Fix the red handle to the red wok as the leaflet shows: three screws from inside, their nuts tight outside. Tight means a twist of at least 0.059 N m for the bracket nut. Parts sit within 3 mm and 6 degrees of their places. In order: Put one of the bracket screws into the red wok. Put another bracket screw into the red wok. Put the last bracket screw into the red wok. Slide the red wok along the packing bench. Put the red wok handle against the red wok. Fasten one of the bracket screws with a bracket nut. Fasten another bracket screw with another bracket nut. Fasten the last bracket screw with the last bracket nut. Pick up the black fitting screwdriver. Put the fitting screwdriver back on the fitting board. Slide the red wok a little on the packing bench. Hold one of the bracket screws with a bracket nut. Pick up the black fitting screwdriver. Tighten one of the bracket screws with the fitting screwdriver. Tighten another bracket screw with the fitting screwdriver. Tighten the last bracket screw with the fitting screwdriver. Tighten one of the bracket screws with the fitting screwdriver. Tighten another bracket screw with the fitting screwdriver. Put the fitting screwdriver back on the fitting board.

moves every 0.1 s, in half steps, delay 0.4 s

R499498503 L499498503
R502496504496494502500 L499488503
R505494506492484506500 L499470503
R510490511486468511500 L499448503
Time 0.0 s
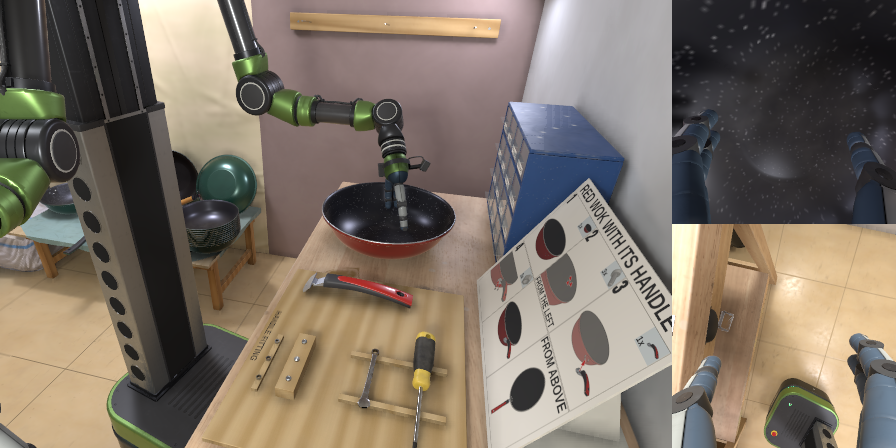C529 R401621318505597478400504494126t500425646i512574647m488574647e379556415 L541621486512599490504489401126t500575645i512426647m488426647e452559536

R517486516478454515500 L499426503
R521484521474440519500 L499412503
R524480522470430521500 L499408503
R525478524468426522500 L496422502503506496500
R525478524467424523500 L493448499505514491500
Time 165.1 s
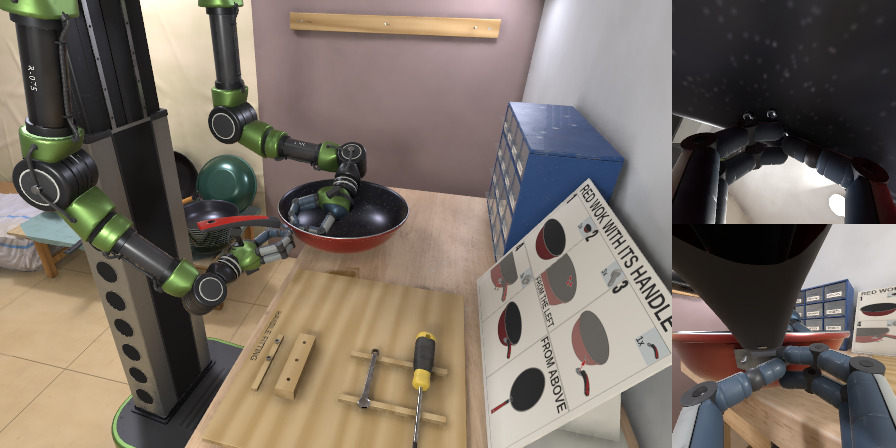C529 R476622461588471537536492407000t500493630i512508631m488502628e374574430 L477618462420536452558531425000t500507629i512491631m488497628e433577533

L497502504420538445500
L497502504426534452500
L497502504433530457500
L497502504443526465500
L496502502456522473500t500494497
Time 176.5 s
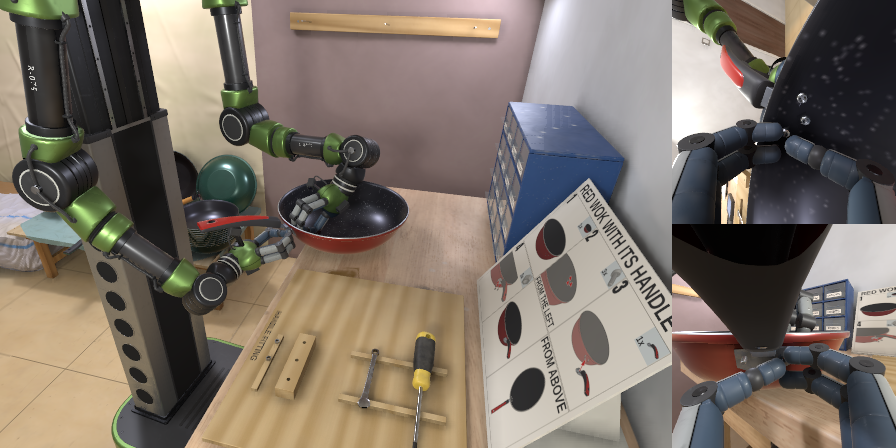C529 R476622461588471537536492407000t500493630i512508631m488502628e374574430 L479620461428543446520588543000t500509627i512491629m488491629e441577528

L496498500472514484500t500496498
L496498500461520479500m500501500
L496498502449526472500t500497499i500505498m500502500
L496498502439530465500
L499498503453524472500
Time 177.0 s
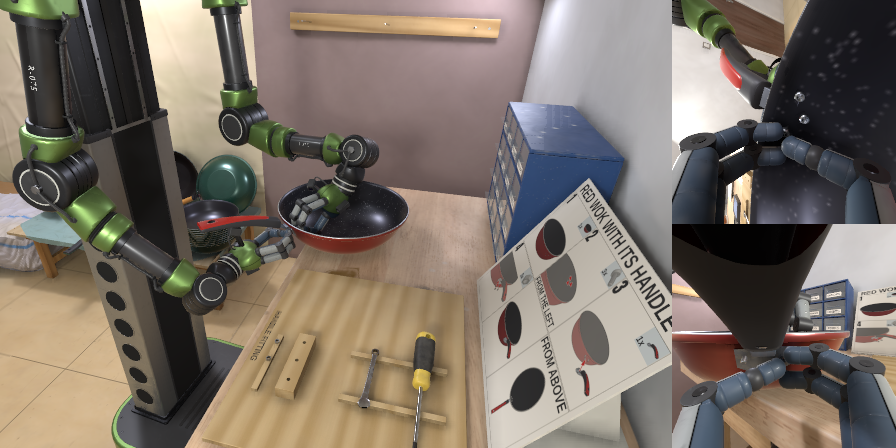C529 R476622461588471537536492407000t500493630i512508631m488502628e375574430 L479620461428542445524589538000t500506626i512492629m488496627e441577529

L499500503472514483500t500497499i500505498m500503499
Li500506498
L498502501
Lt500501502i500503499m500500501
Lt500503503i500502500m500499502
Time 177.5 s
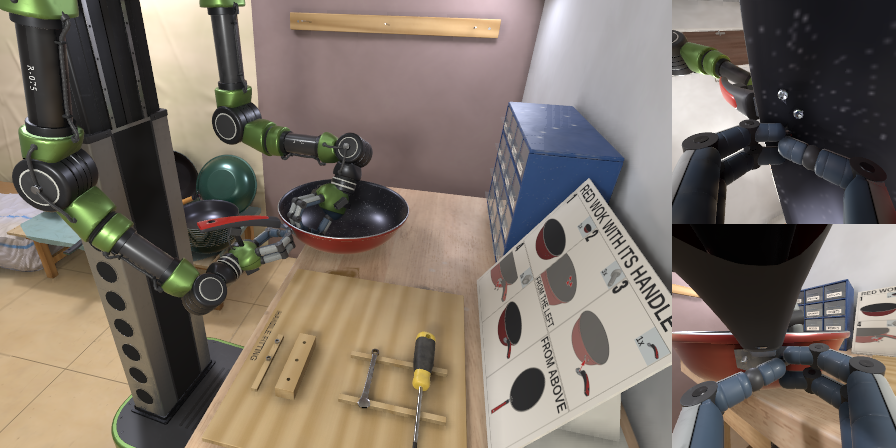C529 R476622461588471537536492407000t500493630i512508631m488502628e375574430 L478619461426538445543590504000t500504625i512493629m488496628e436577531

L500500500t500503502
Li500502499
hold
Lt500500501i500503499m500501500
L498498501
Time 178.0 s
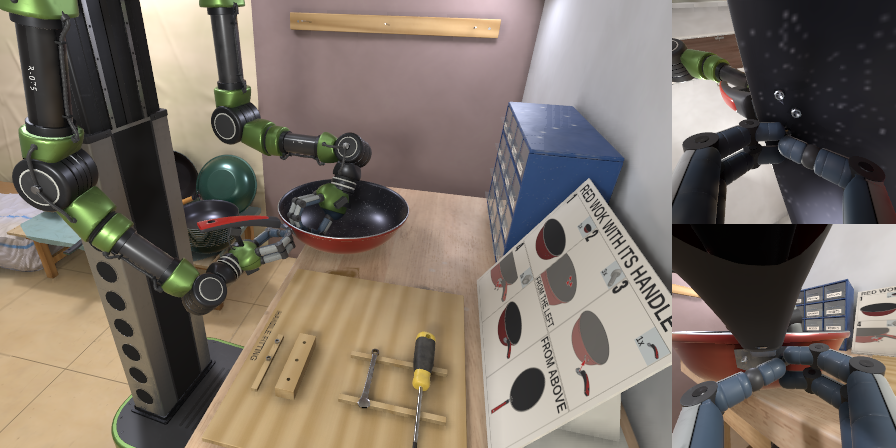C529 R476622461588471537536492407000t500493630i512508631m488502628e375574430 L479619461426537444546589498000t500504627i512492631m488495630e435577532

L498500501
Lt500503501i500501499m500498500
L496502502t500506501i500497499m500495500
Lt500508501i500496499m500493500
L498502501503498501500t500508502i500496500
L501500502512494507500t500508502
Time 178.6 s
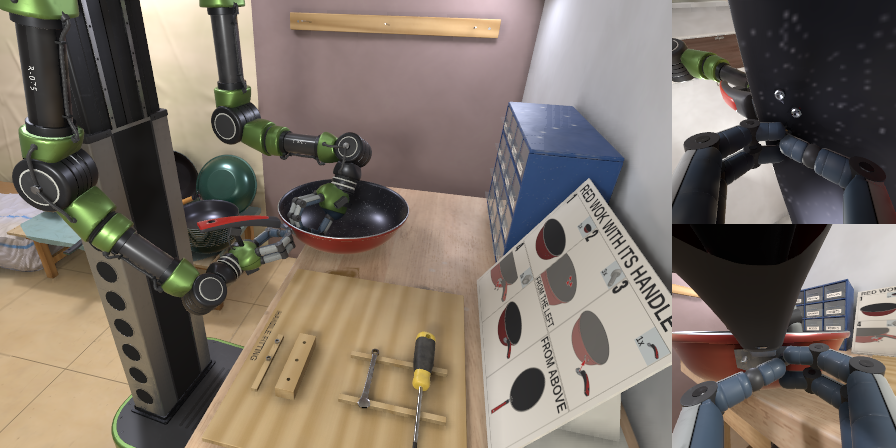C529 R476622461588471537536492407000t500493630i512508631m488502628e374574430 L479619461426537444546589499000t500505628i512492631m488495630e435577532

L501498502525486515500t500505502
L504498503540478523500t500501501
L501500502551474528500t500499500
L500502500555472531500
L497504499549476528500
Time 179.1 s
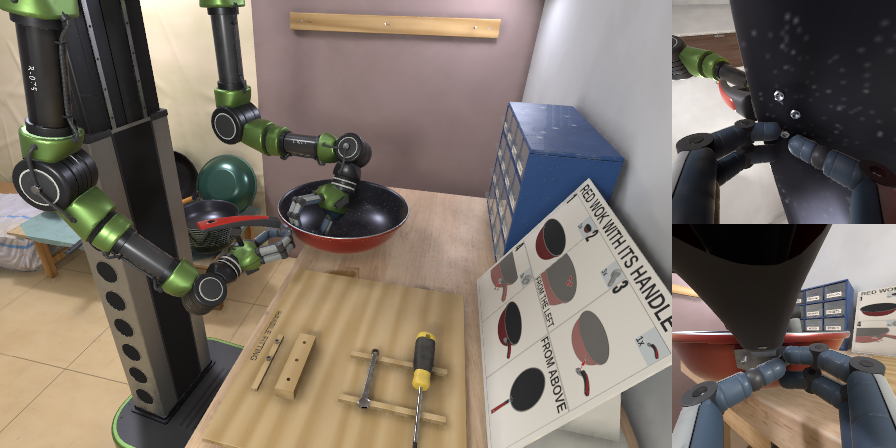C529 R476622461588471537536492407000t500493630i512508631m488502628e374574430 L479619461426538444544590502008t500514629i512489631m488488630e435577532

L497502499533484517500
L498502501518492509500
hold
hold
hold
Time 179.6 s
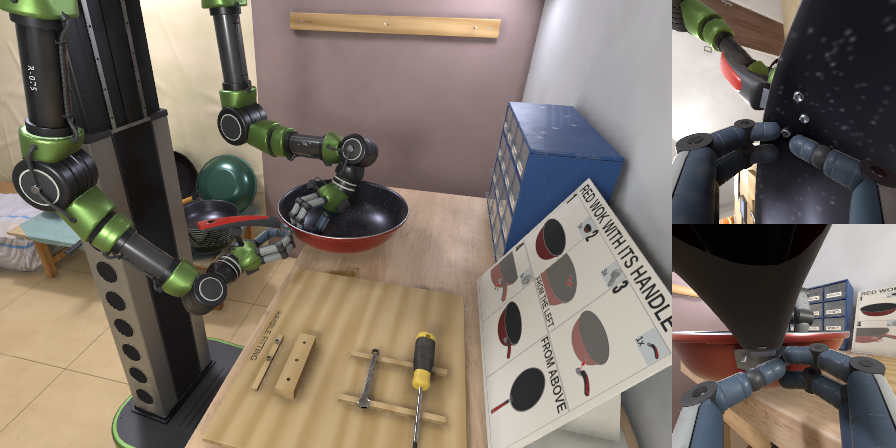C529 R476622461588471537536492407000t500493630i512508631m488502628e374574430 L479620461428542445523589538008t500514629i512488631m488488630e440577529

Lt500498500i500501500m500501500
L497500499t500498499i500501499
Lt500496498i500503498m500503499
Lt500494496i500506497m500505498
Lt500493496m500506498
L496500502497502499500i500505498m500505498
L496500502491504495500t500496498i500505498
L496500502484508490500t500496498i500506498m500502499
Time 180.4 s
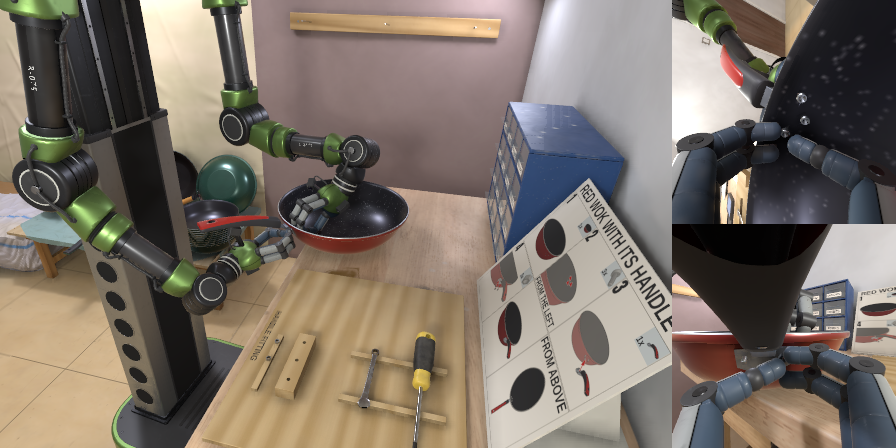C529 R476622461588471537536492407000t500493630i512508631m488502628e374574430 L479620461428543445520588543005t500512629i512489630m488489630e441577528

L496498502472514484500
L496498500462520476500t500495498
L496498500448526470500i500507497m500501500
L496496500438532463500
L496496500429538459500
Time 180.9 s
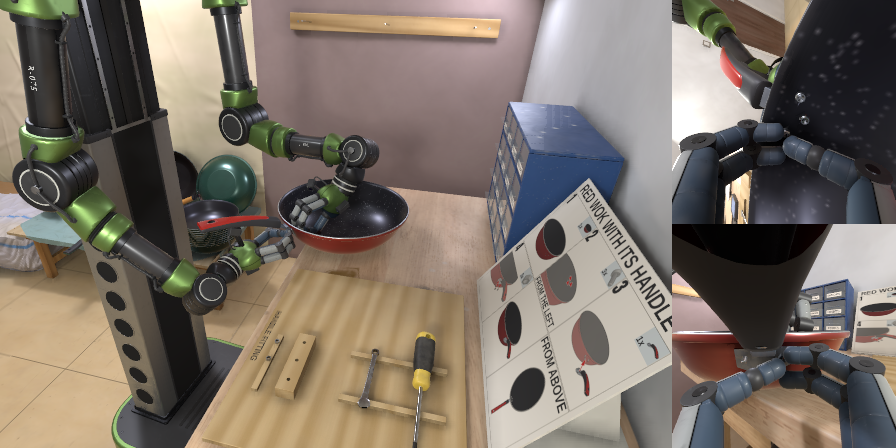C529 R476622461588471537536492407000t500493630i512508631m488502628e374574430 L479620461428543445523589540000t500508627i512491629m488495628e441577529

Rt500507495i500491495 L494496501423542455500m500501500
L494496501421544451500i500508497
L495498503421544451500
L495498503420544450500
L496498502420544450500
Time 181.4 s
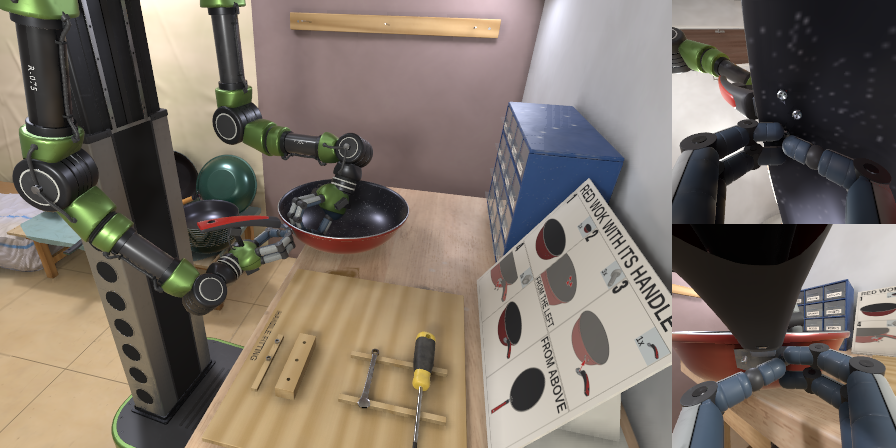C529 R476622461588471537536492407000t500493630i512508631m488502628e375574430 L479619461426538445542590506000t500507627i512491630m488496628e436577532

L496498502421544447500
L496498502423544446500
L495498503422542444500
L495500503422542444500
L495500503422540444500
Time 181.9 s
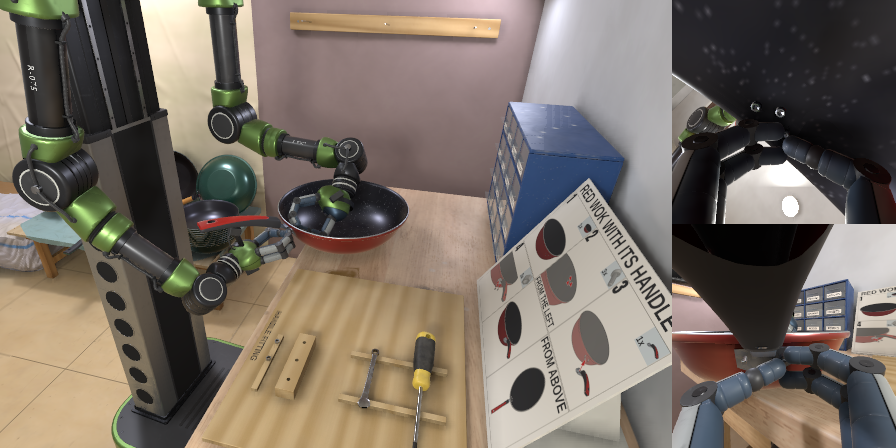C529 R476622461588471537536492407000t500493629i512509631m488502628e374574430 L478619462420534450560554441000t500508628i512492631m488496628e433577533

L495500504420540445500
L495502504420538445500
L497502504420538445500
L496502502425534450500
L498502501433530457500
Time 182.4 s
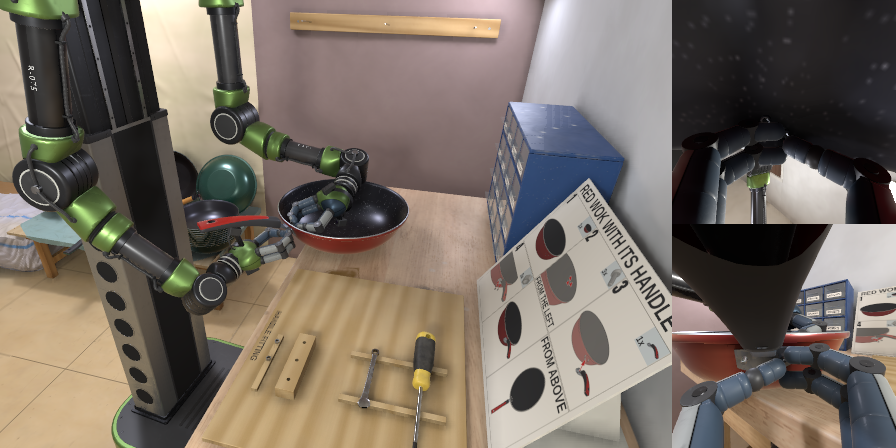C529 R476622461588471537536492407000t500493629i512509631m488502628e374574430 L477618462420539455546492411000t500508628i512492631m488496628e435577532

L498502501443526465500t500494497i500508495m500501499
L498502501456520473500
L498500501472514483500
hold
L498500501494504496500
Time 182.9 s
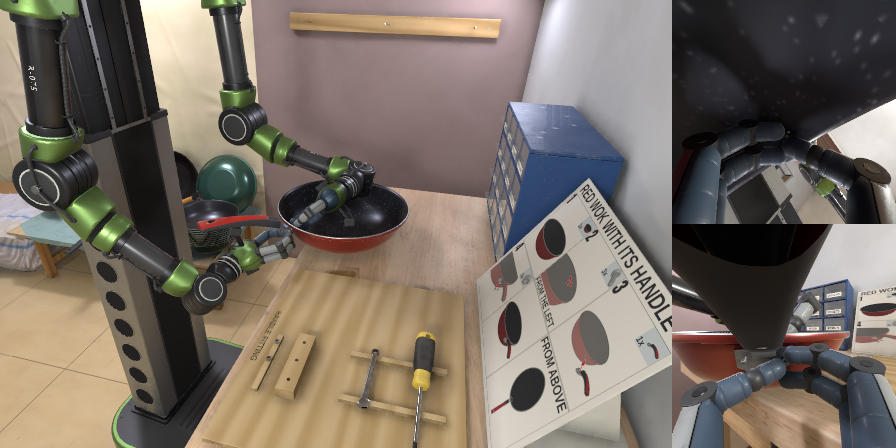C529 R476622461588471537536492407000t500493629i512509631m488502628e374574430 L477619463424544453510435424000t500508628i512492631m488496628e441577530

hold
hold
hold
hold
hold
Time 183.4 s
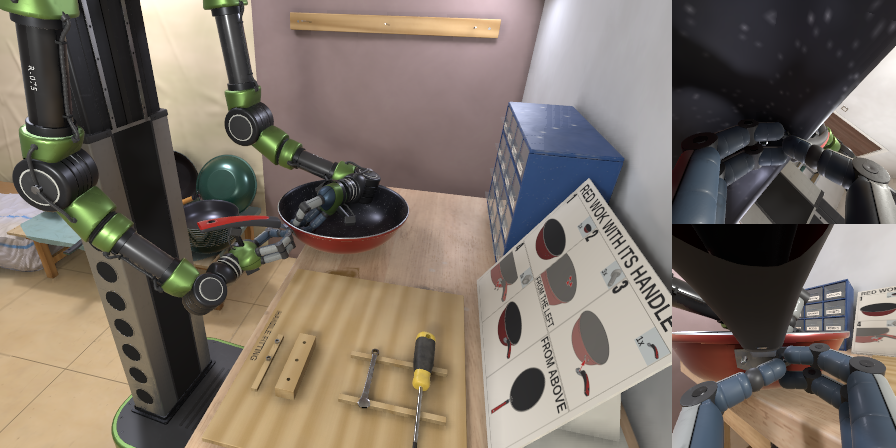C529 R477622461588471537536492407000t500493629i512509631m488502628e374574430 L477619463424543451495421439000t500507628i512491631m488496628e445577528

hold
hold
Lt500497498i500506497m500501500
Lt500499499i500502499m500501500
Lt500501500i500499500m500499500
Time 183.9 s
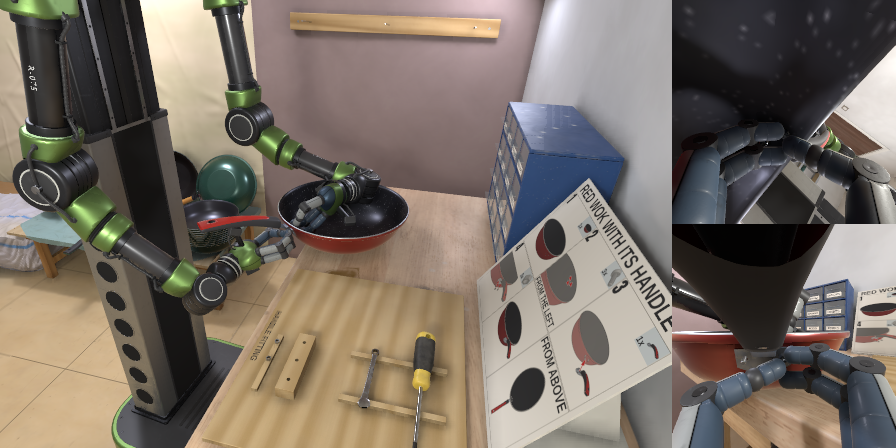C529 R477622461588471537536492407000t500493629i512509631m488502628e375574430 L477619463424543451494421439000t500507628i512491631m488496628e445577528

L498498501503498501500t500503500i500497500m500497500
L500496500516492510500t500504500i500496500m500496500
L501496502535484521500m500496500
L503496501558474537500t500502501i500499500m500496501
L502494499577464549500t500502501m500496502
L501494497589456559500m500496502
L503494496593452564500t500501501m500497502
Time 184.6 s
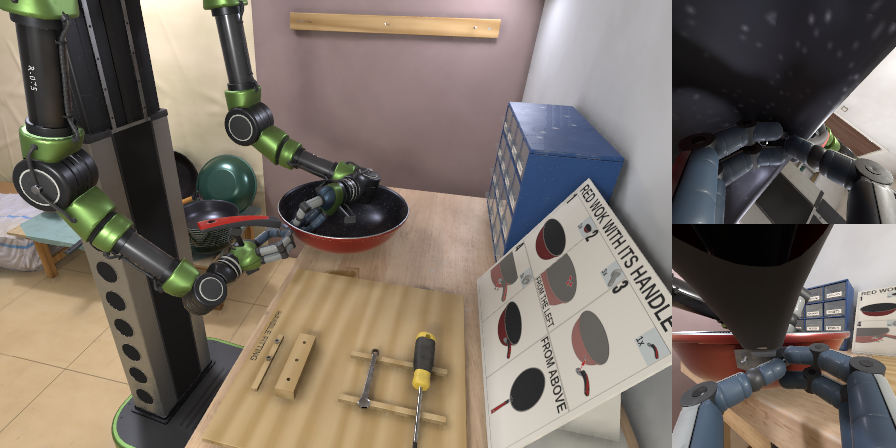C529 R477622461588471537536492407000t500493629i512509631m488502628e375574430 L477619463424543451496422438001t500510628i512489631m488494628e444577528

L502496495595450568500t500501501
L502498495595448568500
L502498495592446567500
Rt500506497i500490494 L503500496593444564500
L503500496593444564500
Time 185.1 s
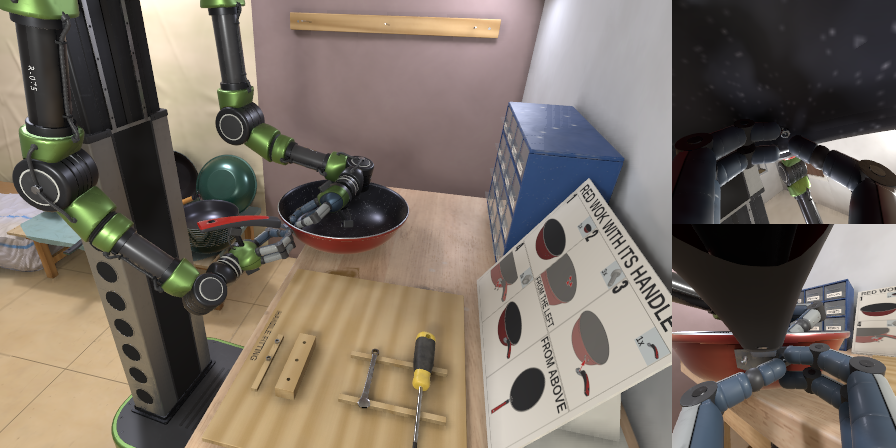C529 R477622461588471537536492407000t500493629i512509631m488502628e375574430 L477619463421541455533468412007t500512629i512488631m488489630e437577531

L505500496595442563500
L503502496596442560500
L504502498597442558500
L504504498598444557500
L504504498598446555500
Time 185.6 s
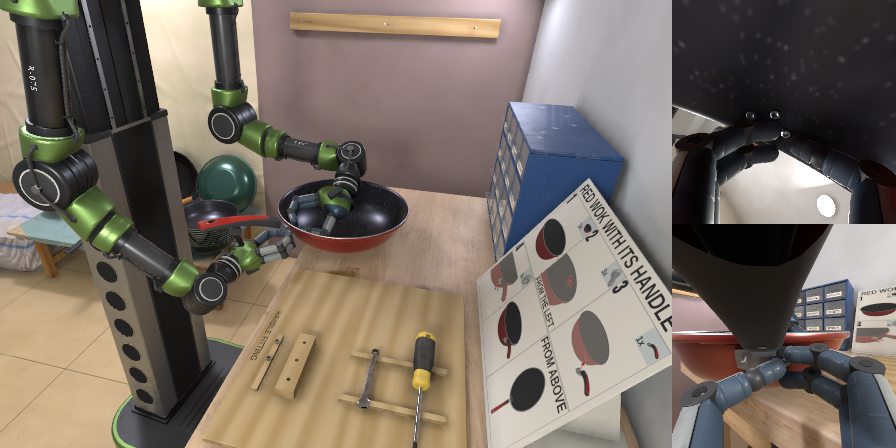C529 R477622461588471537536492407000t500493629i512509631m488502628e375574430 L478618462420535451560539429008t500513630i512488631m488488630e433577533

L502504499592450553500
L499504498582458545500
L500504500557472530500
hold
L498500501512496507500
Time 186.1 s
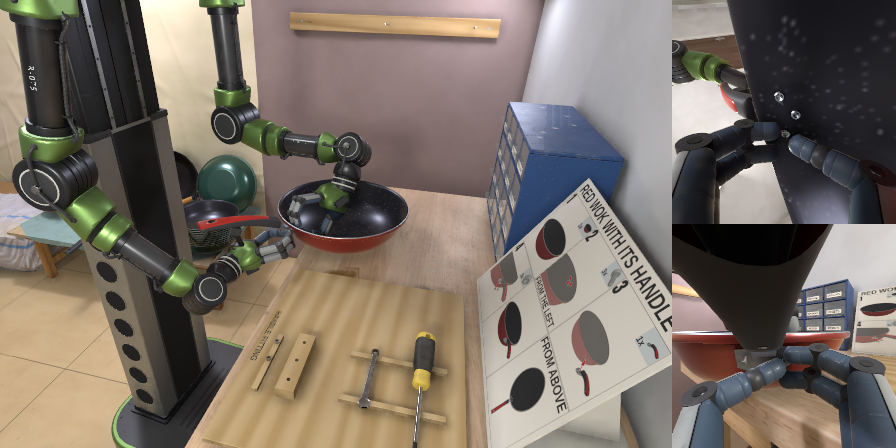C529 R476622461588471537536492407000t500493630i512509631m488502628e374574430 L479619461426538444542590505008t500513630i512488631m488488630e436577532

hold
hold
L498500501500500500500
L497500499t500498499i500501499m500501500
Lt500496498i500503499m500503499
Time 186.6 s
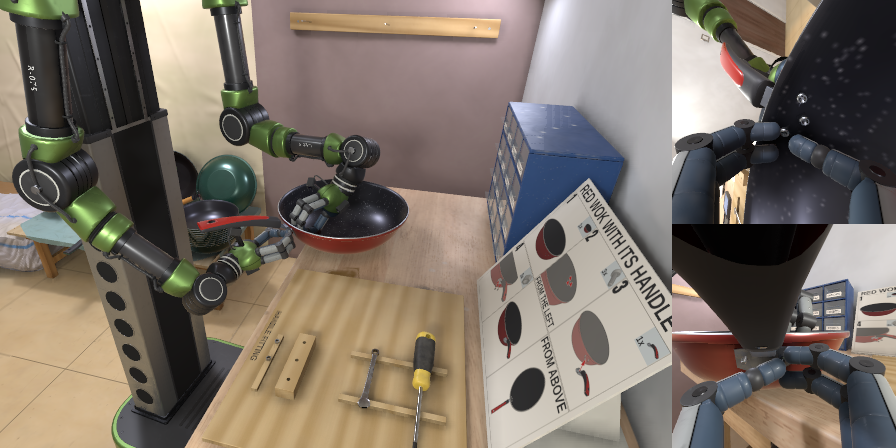C529 R477622461588471537536492407000t500493630i512508631m488502628e374574430 L479620461429544445518587546008t500513630i512488631m488488630e442577528

L496500500t500494496i500505498m500504498
Lt500493496i500506498m500505498
Lt500494497i500505498m500505498
Li500505498
L498498501495502498500i500506497m500503499
L497498499488506493500t500496498
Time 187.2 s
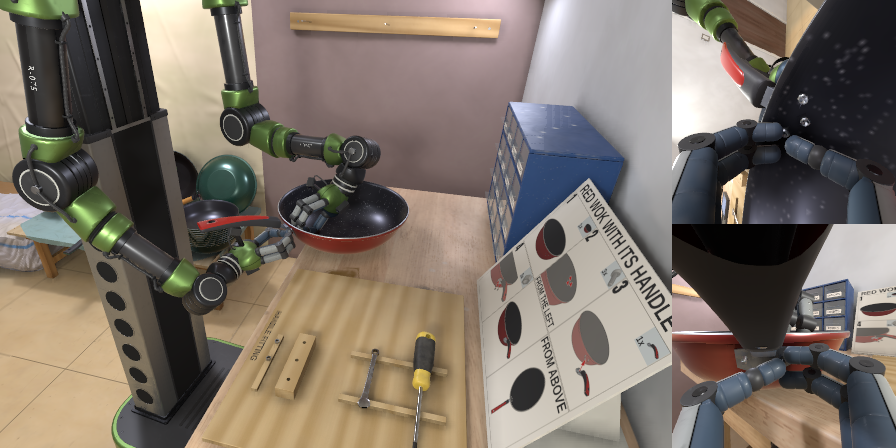C529 R476622461588471537536492407000t500493630i512508631m488502628e374574430 L479620461428544446518587546002t500510628i512490630m488491629e442577528

L497498499478510486500t500495498i500507497
L496498500465516479500
L496496500454522473500m500501500
L496496500441530466500
L496496500432536460500i500508496
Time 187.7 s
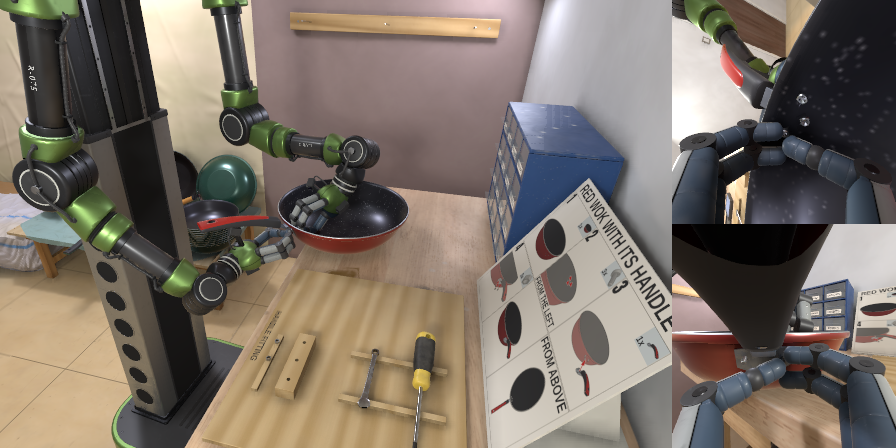C529 R476622461588471537536492407000t500493630i512508631m488502628e374574430 L479620461428543445520588543000t500507627i512491630m488496628e441577528

L494496501426540456500
L494496501421542451500m500501500
L494496501418544451500
L494498501420546450500t500495497
L495498503419546448500
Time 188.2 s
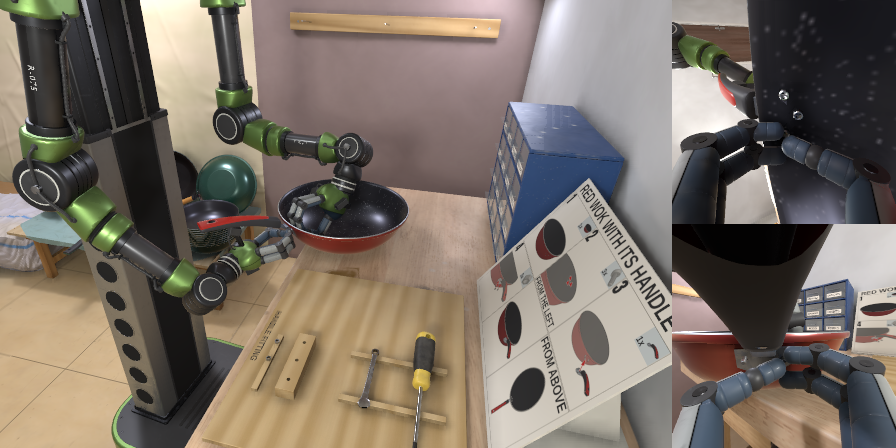C529 R476622461588471537536492407000t500493630i512508631m488502628e374574430 L478619461426538444544590503000t500507627i512491631m488496628e436577531

L495498503421546447500
L495498503420544445500
L495500503420544445500
L495500503421544442500
L495500503421542442500
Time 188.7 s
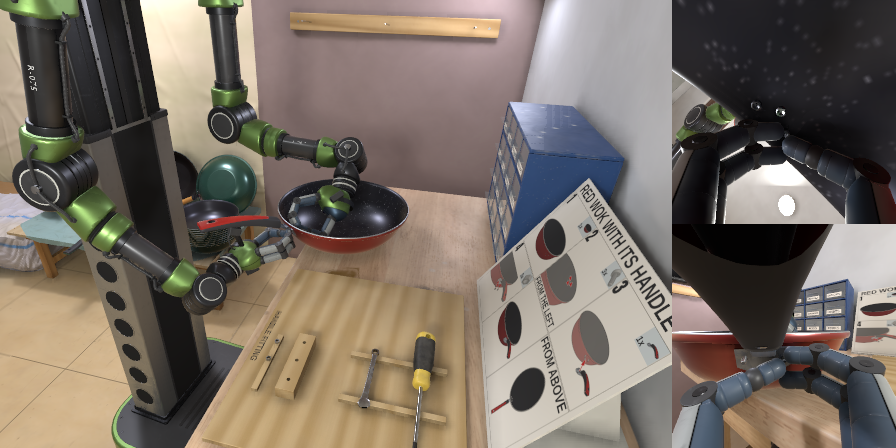C529 R476622461588471537536492407000t500493630i512509631m488502628e374574430 L478619461421534450560556443000t500507627i512491631m488496628e433577533

L495500503419540443500
L495500504419540443500
L495502504418540444500
L497502504421538447500
L497502504426534453500
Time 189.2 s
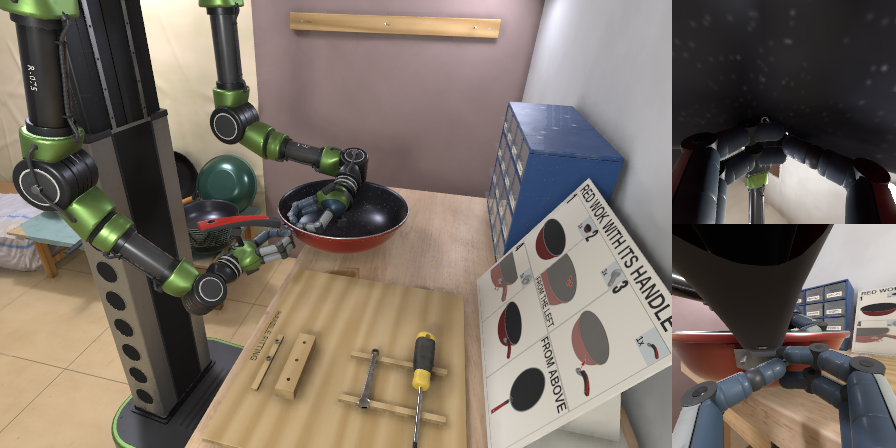C529 R476622461588471537536492407000t500493630i512509631m488502628e374574430 L477619462420540455546493412000t500507627i512491630m488496628e434577532

L496502502437528462500
L498502501449522469500
L498500501463516478500
L497500499478510486500
hold
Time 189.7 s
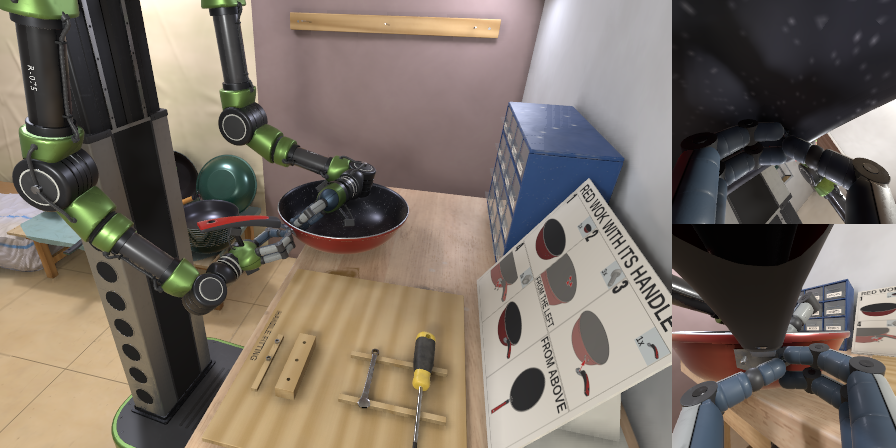C529 R476622461588471537536492407000t500493630i512509631m488502628e374574430 L477619463424544453510435424000t500507627i512491631m488496628e440577530

hold
hold
hold
Lt500497499i500504498
L498500501500502500500t500501500i500501500
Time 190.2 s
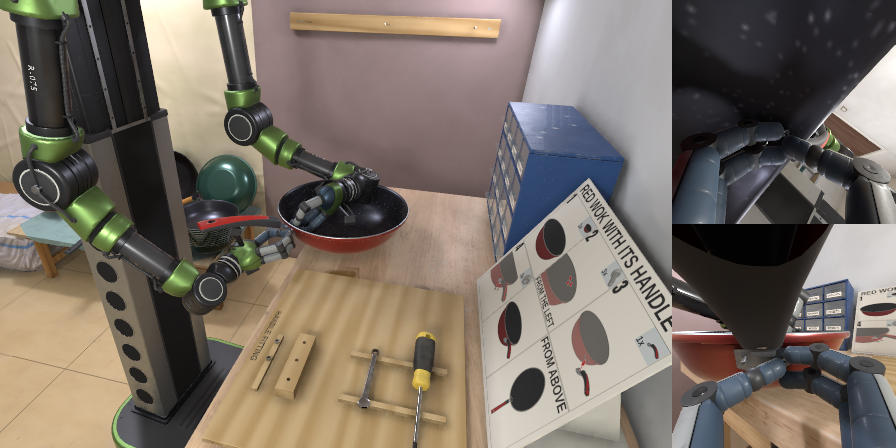C529 R476622461588471537536492407000t500493630i512509631m488502628e374574430 L477619463425543450495421439000t500507627i512491631m488496628e444577529

Lt500502500i500499500m500498500
L500498500505500502500t500503500i500497500m500497500
L500496500518494509500t500503500i500496500m500496500
L503496501535484521500t500503501i500498500m500495501
L503496501558474537500t500503501m500495502
L502494499577464549500t500502502m500496502
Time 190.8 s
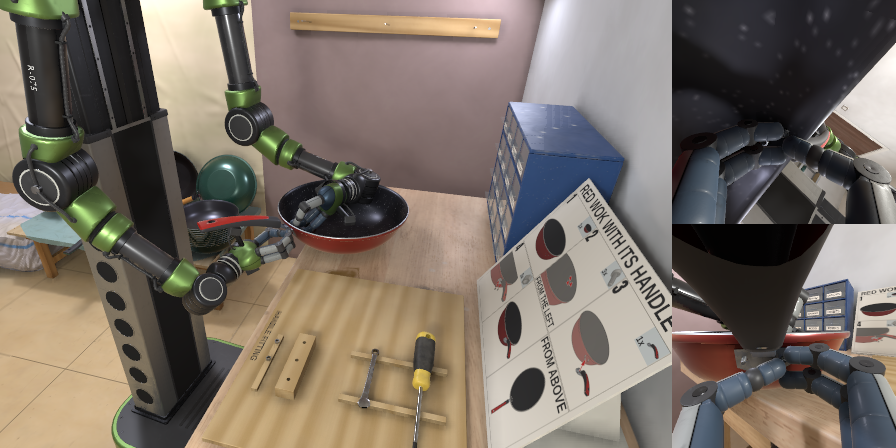C529 R476622461588471537536492407000t500493630i512509631m488502628e374574430 L477619463424543451494420440000t500508627i512491631m488496628e445577528

L501494497589458559500
L503494496593454564500t500501501m500498501
L503496496594450566500
L503498496594448566500
L502500495591446565500
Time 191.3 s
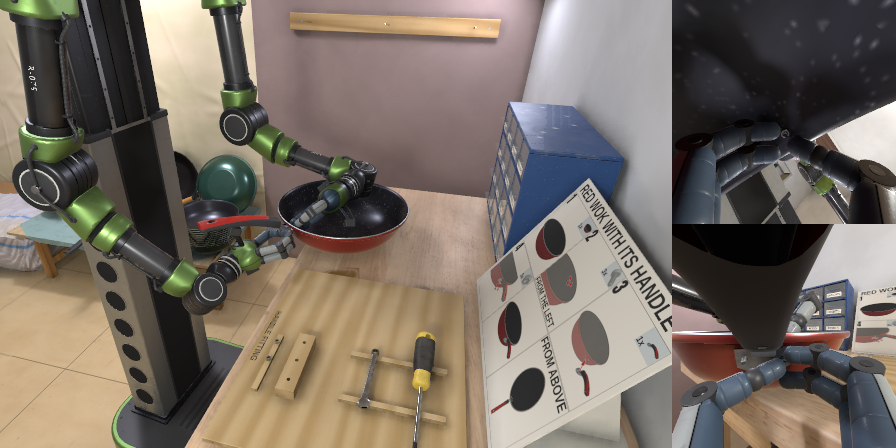C529 R476622461588471537536492407000t500493630i512509631m488502628e374574430 L477619463422543454514441421006t500512628i512488631m488490630e441577530

L502500495590446563500
L503500496592444562500
L505500496594444561500
L505500497595442559500
L504502498595442559500
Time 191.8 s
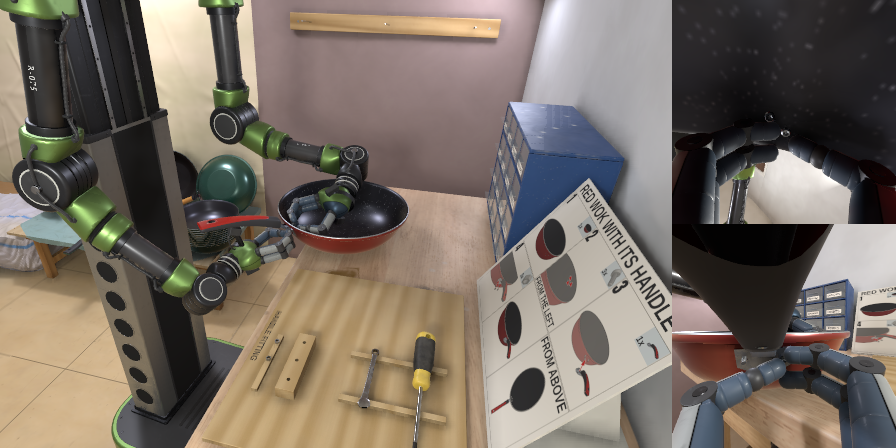C529 R476622461588471537536492407000t500493630i512509631m488502628e374574430 L478618462419537454554515417007t500513629i512488631m488488630e434577532

L504504498596444556500
L502504499596446556500
L501504497591452551500
L499504498582458545500
L499504498557472530500
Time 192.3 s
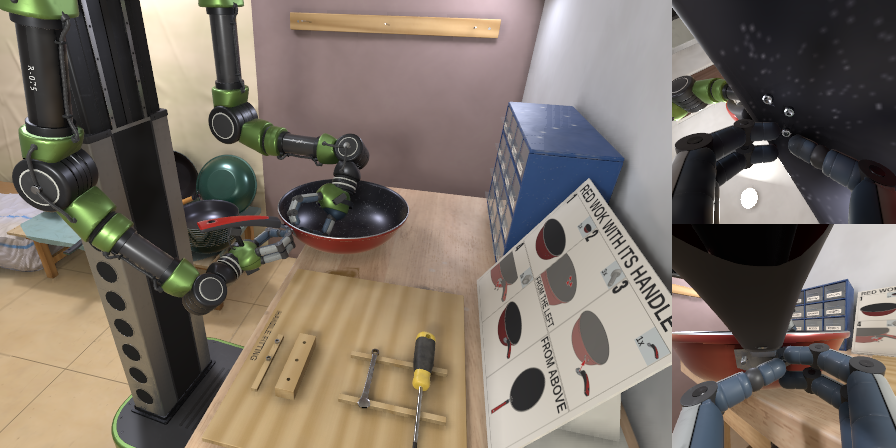C529 R476622461588471537536492407000t500493630i512509631m488502628e374574430 L478619462424535445553582480008t500513629i512488631m488488630e433577533

hold
hold
hold
hold
hold
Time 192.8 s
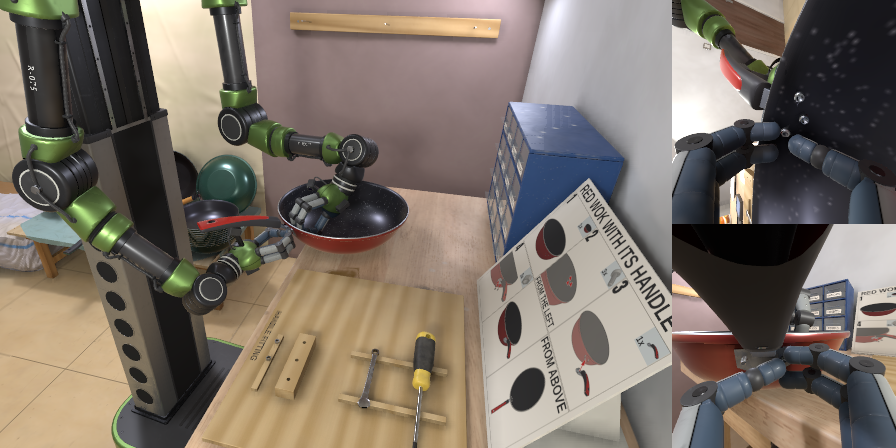C529 R476622461588471537536492407000t500493630i512509631m488502628e374574430 L479620461428543445522589541008t500513629i512488631m488488630e440577529

Lt500499499i500501499m500501499
L496500500t500496498i500503499m500502499
Lt500494497i500505498m500504498
Lt500493496i500506497m500505498
Lt500494497m500505498
Li500505498m500504499
L498498501493504495500
L498498501484508490500t500495498i500506498m500502500
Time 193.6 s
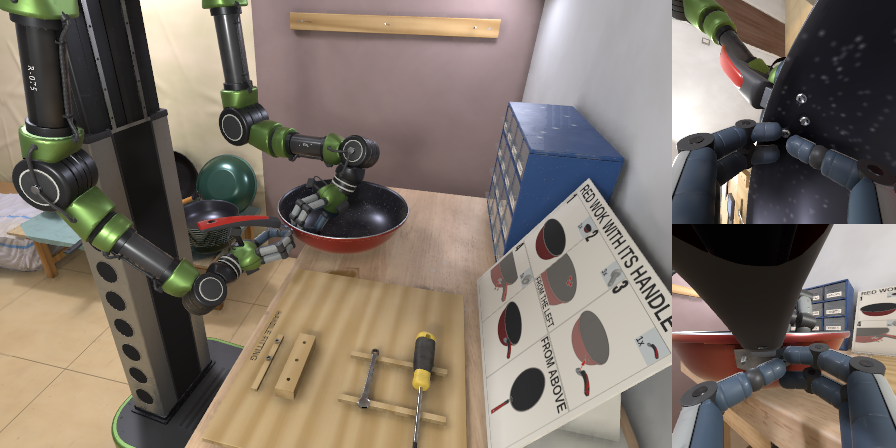C529 R476622461588471537536492407000t500493630i512509631m488502628e374574430 L479620461428543445520588543003t500510628i512490630m488490629e441577528

L498498501472514484500
L496498502461520479500
L496496500448526470500t500494497i500507497m500501500
L496496500438532463500
L496496500429538459500m500502500
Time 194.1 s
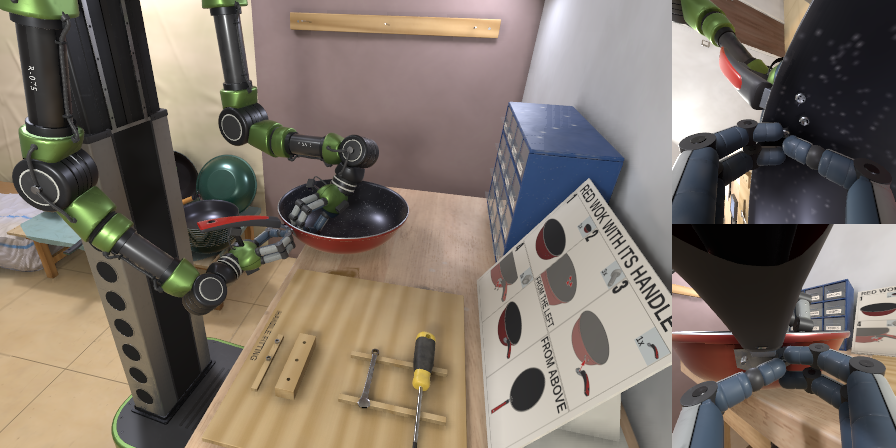C529 R476622461588471537536492407000t500493630i512509631m488502628e374574430 L479620461428543445523589540000t500508627i512491630m488495628e441577529

L496496500423542455500i500508496
L496496500421544451500
L494496501421544451500
L494496501420544450500
L495498503422544449500
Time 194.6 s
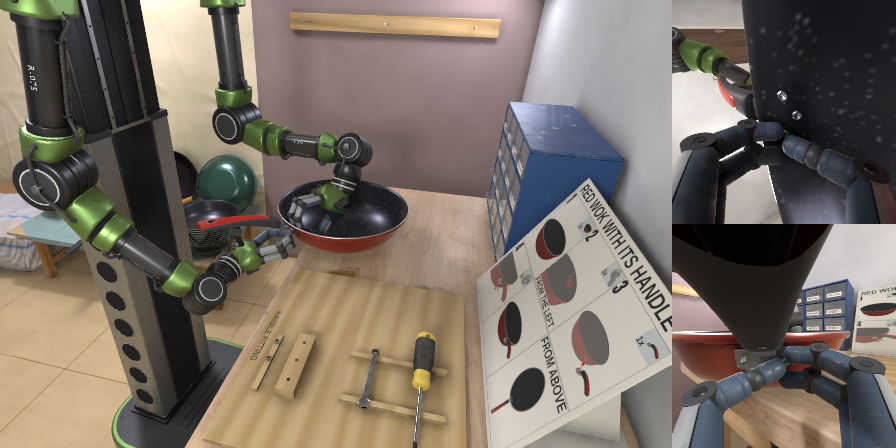C529 R476622461588471537536492407000t500493630i512509631m488502628e374574430 L478619461426539445542590507000t500507628i512491630m488496628e436577532

Ri500489493 L495498503421544447500
L495498503423544446500
L495498503422544444500
L495498503422542444500
L495500503420542445500
